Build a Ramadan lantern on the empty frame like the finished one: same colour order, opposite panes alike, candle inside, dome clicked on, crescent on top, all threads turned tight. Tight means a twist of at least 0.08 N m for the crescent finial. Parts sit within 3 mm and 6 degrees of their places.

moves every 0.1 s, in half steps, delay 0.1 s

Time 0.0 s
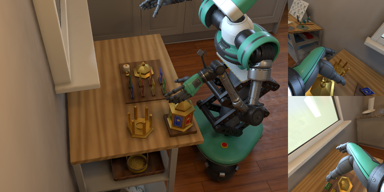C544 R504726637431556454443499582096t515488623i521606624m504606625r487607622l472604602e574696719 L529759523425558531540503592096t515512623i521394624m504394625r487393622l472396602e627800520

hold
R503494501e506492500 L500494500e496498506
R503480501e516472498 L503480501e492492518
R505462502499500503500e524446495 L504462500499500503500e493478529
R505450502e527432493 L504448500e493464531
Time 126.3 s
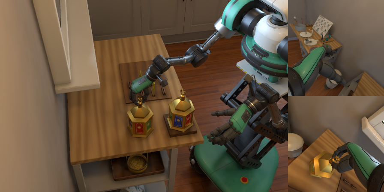C544 R493776519498600497402498482013t515532624i524561625m506560625r490543556l478541551e565763588 L559729442421558518525503597096t515512623i521394624m504394625r487393622l472396602e649772475

R503502501502514499500t500499500m500501500e493494499
R501500502t500498500i499502500m500502500
Rt500497500i500502500m500502500
Rt500494500i500505500m500507500r500499501l500499501
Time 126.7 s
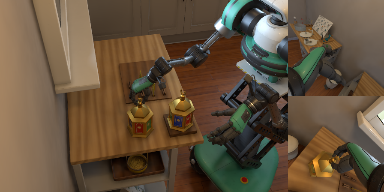C544 R493776520499600498401498488018t515530624i524564625m506562625r490543556l478541551e564762588 L559729442421558518525503597096t515512623i521394624m504394625r487393622l472396602e649772475

R500498500501498493500t500489500i500512500m500512500r500499502l500499504
R497496499503494486500t500489500i499512500m500512500r500498506l500499503
R496496495503490477500i499508500r500499504l501499506
R495496493506486472500i500502500r500499507e469464478
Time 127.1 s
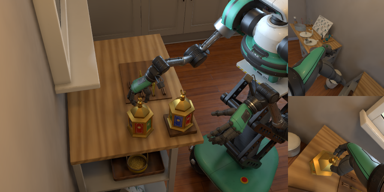C544 R493776520508600500402508485042t515519624i524576625m506575625r490541561l478540555e562760585 L559728442421558518525503597096t515512623i521394624m504394625r487393622l472396602e649772475

R494498492506484467500r500499505l501499504e462454481
R493498494506486467500r500499503l500500502e461448484
R495498498506488472500r500500501l500500501e470456480
R497496497504490479500r500500501
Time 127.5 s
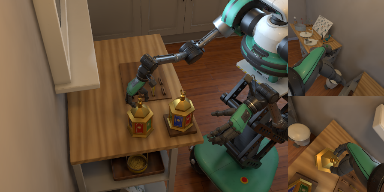C544 R492776518530595507408530475044t515517624i524576625m506576625r490540565l479539559e555750581 L559728442421558518525503597096t515512623i521394624m504394625r487393622l472396602e649772475

R499498498503494486500
hold
hold
hold
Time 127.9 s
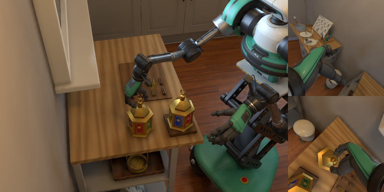C544 R493776518535593509411536473044t515517624i524576625m506576625r490540566l479539559e553747579 L559729442421558518525503597096t515512623i521394624m504394625r487393622l472396602e649772475

hold
R492500506
R486500508497500499500
R488500498
R493500483498496501500e491484495
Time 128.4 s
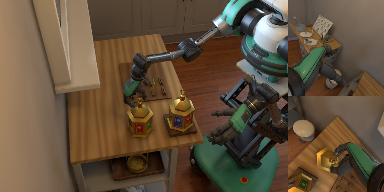C544 R491776519536593508411537473044t515517624i524576625m506576625r490540566l479539559e553747579 L559729442421558518525503597096t515512623i521394624m504394625r487393622l472396602e649772475

R493500473501494502500e487474490
R487498469501494502500e488468481
R478500472500492500500e489466474
R469498483500490500500
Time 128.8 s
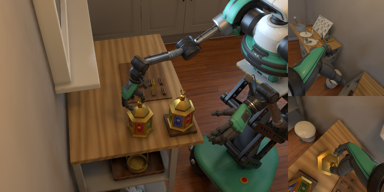C544 R488776513535593510412536468046t515516624i524576625m506576625r490540566l479539559e550740575 L559728442421558518525503597096t515512623i521394624m504394625r487393622l472396602e649772475

R465500499500490500500
R467498514498490501500t500503500
R479500528498492501500
R494500537498492501500
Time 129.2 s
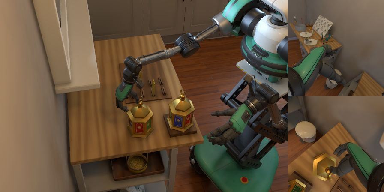C544 R482776514534593512414536463044t516517624i524576625m506576625r490540566l479539559e549735573 L559729442421558518525503597096t515512623i521394624m504394625r487393622l472396602e649772475

R512500534500490500500
R526500526500490500500t498500500
R536500509499490498500t498499500
R539500495499490498500
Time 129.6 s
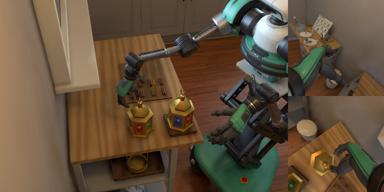C544 R486776520533593514417536457041t514520624i524576625m506576625r490540566l479539559e549742581 L559729442421558519525503597096t515512623i521394624m504394625r487393622l472396602e649772475

R534500477500490500500t500497501
R523500467500490500500
R507500460500492500500t502498500
R491500463500492500500t503500500
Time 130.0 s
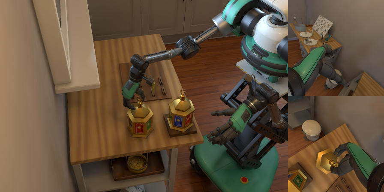C544 R491776515532593516420536451045t512516625i524576625m506576625r490540566l479539559e551743580 L559728442421558518525503597096t515512623i521394624m504394625r487393622l472396602e649772475

R475500471500490500500
R466498486500490500500t502502500
R467498503500492500500t501503500
R471500519500492500500t500503500
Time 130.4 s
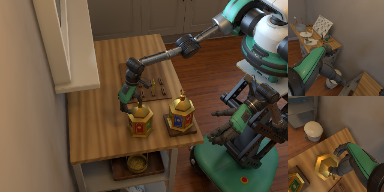C544 R485776511531593519424536446046t517515625i524576625m506576625r490540566l479539559e549735572 L559729442421558518525503597096t515512623i521394624m504394625r487393622l472396602e649772475

R483500531500490500500t498503499
R496500536500490500500
R516500533500490500500t497501500
R529500523498490501500t497499500
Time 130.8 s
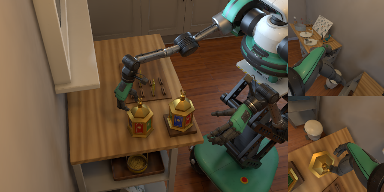C544 R483776516530593521427536442041t516520624i524576625m506576625r490540566l479539559e548735575 L559729442421558518525503597096t515512623i521394624m504394625r487393622l472396602e649772475

R538500508500490500500t498498500
R540500492500492500500t499497500
R532500474499492498500
R520500464499490498500t502498500
